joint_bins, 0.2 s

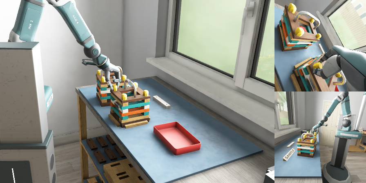R joints 61 12 138 -9 -18, 278 -378 175, -13 -14 -98, 69 -72 1, 10, tips 16 30 124, 15 64 124, 7 44 67. Torso joints 663. Base. Camera -1079 -396 714, 92 -7 -38, -6 -100 3

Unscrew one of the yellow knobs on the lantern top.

128 128 128 127 126 31 127 117 130 126 138 130 128 128 128 128 128 128 128
